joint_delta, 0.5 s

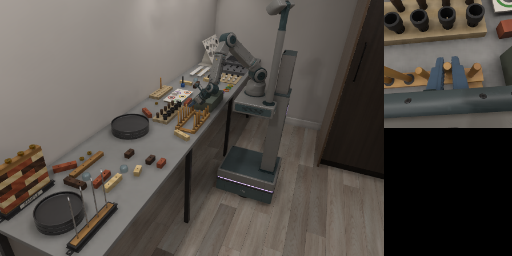R joints -40 41 25 116 -98 52 -39, 443 390 86, 71 0 -71, -1 -100 0, 11. Torso joints 520. Base. Camera -290 2146 980, 33 -80 -50, -92 -39 3

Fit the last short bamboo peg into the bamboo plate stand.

R496517494497484502518489 B500500500
